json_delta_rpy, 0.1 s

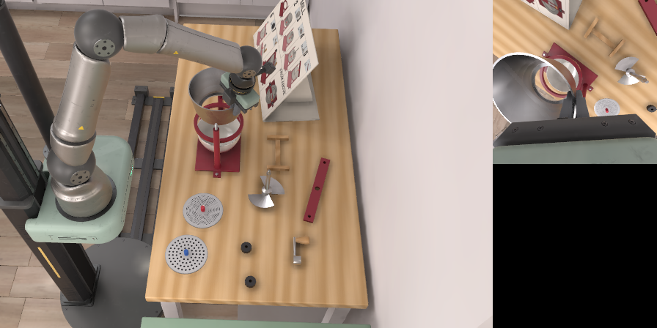R 443 222 234, -12 16 -98, 63 -75 -20, 5. Base. Camera 464 -736 1350, 1 57 -82, 100 2 3

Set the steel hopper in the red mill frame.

{"arm": {"position": {"x": 0.1, "y": 0.0, "z": -9.9}, "grip": 0.00}}
